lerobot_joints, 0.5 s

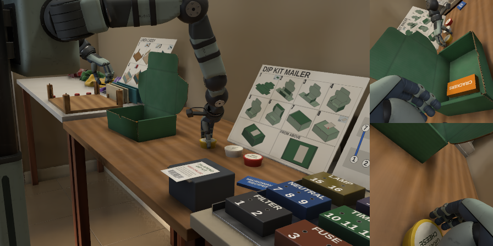R joints 104 31 8 88 -23 -11 -83, 501 -227 819, 1 0 -100, 50 86 1, 78, tips 13 -6 104, 18 84 105, 3 84 105, -10 85 102. L joints 53 97 118 135 37 -9 -104, 356 257 981, 8 -11 -99, -57 81 -13, 20, tips 13 -23 104, 17 -55 105, 3 -56 106, -11 -56 102. Torso joints 785. Base. Camera -296 -1170 1198, 58 78 -25, 80 -60 0
{"right_j1.pos": 104.0, "right_j2.pos": 30.6, "right_j3.pos": 8.5, "right_j4.pos": 88.2, "right_j5.pos": -22.6, "right_j6.pos": -11.5, "right_j7.pos": -83.2, "right_grip.pos": 96, "right_thumb_x.pos": 12.6, "right_thumb_y.pos": -5.9, "right_thumb_z.pos": 104.3, "right_index_x.pos": 17.7, "right_index_y.pos": 84.4, "right_index_z.pos": 105.4, "right_middle_x.pos": 3.0, "right_middle_y.pos": 84.4, "right_middle_z.pos": 105.4, "right_ring_x.pos": -10.3, "right_ring_y.pos": 84.8, "right_ring_z.pos": 102.4, "left_j1.pos": 52.6, "left_j2.pos": 97.1, "left_j3.pos": 118.1, "left_j4.pos": 134.7, "left_j5.pos": 37.4, "left_j6.pos": -8.7, "left_j7.pos": -104.1, "left_grip.pos": 25, "left_thumb_x.pos": 12.7, "left_thumb_y.pos": -23.0, "left_thumb_z.pos": 104.2, "left_index_x.pos": 17.4, "left_index_y.pos": -55.3, "left_index_z.pos": 105.0, "left_middle_x.pos": 3.1, "left_middle_y.pos": -55.7, "left_middle_z.pos": 105.6, "left_ring_x.pos": -10.8, "left_ring_y.pos": -56.1, "left_ring_z.pos": 102.2, "t1.pos": 784.7, "forward.pos": 0.0, "left.pos": 0.0, "turn_left.pos": 0.0}

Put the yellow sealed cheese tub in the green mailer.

{"right_j1.pos": 104.0, "right_j2.pos": 30.6, "right_j3.pos": 8.5, "right_j4.pos": 88.3, "right_j5.pos": -22.6, "right_j6.pos": -11.5, "right_j7.pos": -83.1, "right_grip.pos": 76, "right_thumb_x.pos": 12.7, "right_thumb_y.pos": 3.9, "right_thumb_z.pos": 104.5, "right_index_x.pos": 17.6, "right_index_y.pos": 76.0, "right_index_z.pos": 105.4, "right_middle_x.pos": 3.0, "right_middle_y.pos": 75.7, "right_middle_z.pos": 105.4, "right_ring_x.pos": -10.3, "right_ring_y.pos": 77.8, "right_ring_z.pos": 102.3, "left_j1.pos": 52.6, "left_j2.pos": 97.1, "left_j3.pos": 118.1, "left_j4.pos": 134.7, "left_j5.pos": 37.4, "left_j6.pos": -8.7, "left_j7.pos": -104.1, "left_grip.pos": 24, "left_thumb_x.pos": 13.1, "left_thumb_y.pos": -23.3, "left_thumb_z.pos": 104.9, "left_index_x.pos": 17.4, "left_index_y.pos": -55.3, "left_index_z.pos": 105.0, "left_middle_x.pos": 3.1, "left_middle_y.pos": -55.6, "left_middle_z.pos": 105.6, "left_ring_x.pos": -10.8, "left_ring_y.pos": -56.5, "left_ring_z.pos": 102.2, "t1.pos": 784.7, "forward.pos": 0.0, "left.pos": 0.0, "turn_left.pos": 0.0}
